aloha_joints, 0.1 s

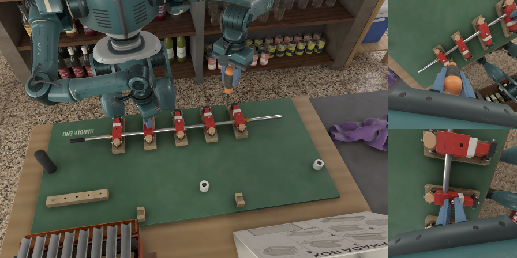R joints 66 13 -74 94 -113 101 154, 422 2 890, 0 0 -100, -98 -21 0, 11. L joints 95 55 -79 99 -85 105 -9, 462 278 1057, 1 1 -100, -81 -58 -1, 29. Torso joints 392. Base. Camera 1068 -27 1655, -59 18 -79, 29 96 0
[1.660, 0.953, -1.380, 1.736, -1.484, 1.824, -0.155, 0.26, 1.155, 0.226, -1.295, 1.646, -1.969, 1.763, 2.680, 0.10, 0.392, 0.000, 0.000, 0.000]

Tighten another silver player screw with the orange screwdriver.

[1.691, 0.931, -1.422, 1.746, -1.463, 1.807, 0.377, 0.00, 1.182, 0.230, -1.324, 1.639, -1.935, 1.740, 2.400, 0.21, 0.393, 0.000, 0.000, 0.000]
